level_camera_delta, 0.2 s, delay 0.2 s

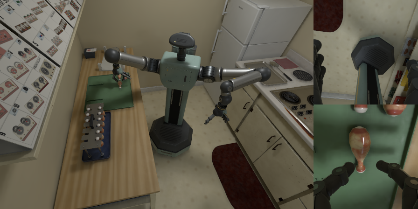R -347 1026 1259, 5 100 0, 95 -5 30, 33, tips 0 -27 145, 23 102 129, 0 24 146, -23 101 130. L 451 974 735, 0 100 0, -97 0 -25, 126, tips 0 76 145, 23 -74 147, 0 -74 147, -23 -74 147. Base. Camera 1106, 1 74 68, 100 -1 0

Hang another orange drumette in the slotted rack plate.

R497553475501510501481t500511498i500497502m500485496r500499500 L500501498500500500500
